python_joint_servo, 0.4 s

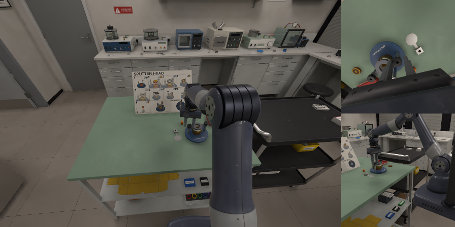R joints -8 41 68 -1 70 -167, 581 74 96, 0 -1 -100, 8 100 -1, 31. Torso joints 474. Base. Head 3 40. Camera 26 157 649, 76 3 -65, 4 -100 0
arm.servo_j([-0.144, 0.723, 1.191, -0.009, 1.227, -2.911])
arm.gripper.move(0.031)
torso.move(0.474)
base.move(0.000, 0.000, 0.000)
head.move(0.044, 0.704)

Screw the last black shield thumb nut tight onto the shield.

arm.servo_j([-0.141, 0.726, 1.187, -0.005, 1.233, -2.253])
arm.gripper.move(0.020)
